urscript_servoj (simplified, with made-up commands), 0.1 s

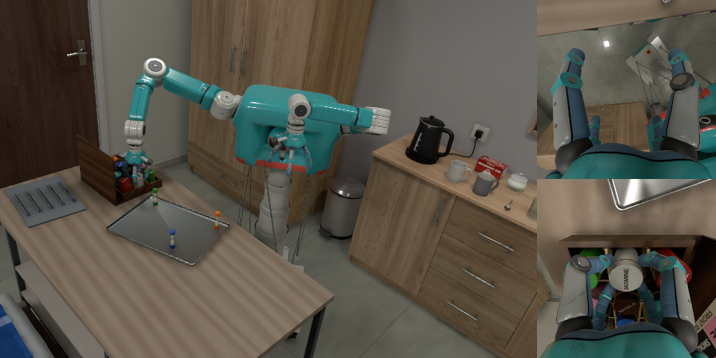R joints 71 115 -98 112 -79 59 -93, 287 -572 67, 0 1 -100, 17 -98 -1, 45, tips 0 -30 123, 29 0 123, 0 28 123, -29 0 123. L joints 113 35 -73 86 -66 97 -13, 417 31 309, 0 0 -100, 0 -100 0, 126, tips 0 73 123, 73 0 123, 0 -73 123, -73 0 123. Torso joints 422. Base. Camera 1819 7 1071, -86 -3 -51, -10 99 12
right: servoj([1.2423, 2.0083, -1.7146, 1.9573, -1.3750, 1.0230, -1.6245])
right: rq_move(164)
right: set_thumb([0.000, -0.030, 0.123])
right: set_index([0.029, 0.000, 0.123])
right: set_middle([0.000, 0.028, 0.123])
right: set_ring([-0.029, 0.000, 0.123])
left: servoj([1.9655, 0.6103, -1.2728, 1.5073, -1.1492, 1.6893, -0.2188])
left: rq_move(0)
left: set_thumb([0.000, 0.073, 0.123])
left: set_index([0.073, 0.000, 0.123])
left: set_middle([0.000, -0.073, 0.123])
left: set_ring([-0.073, 0.000, 0.123])
set_torso([0.422])
set_base([0.000, 0.000, 0.0000])

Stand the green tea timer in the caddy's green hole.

right: servoj([1.2425, 2.0078, -1.7141, 1.9559, -1.3739, 1.0238, -1.6260])
right: rq_move(152)
right: set_thumb([0.000, -0.032, 0.123])
right: set_index([0.031, 0.000, 0.123])
right: set_middle([0.000, 0.032, 0.123])
right: set_ring([-0.032, 0.000, 0.123])
set_base([0.000, 0.000, 0.0003])
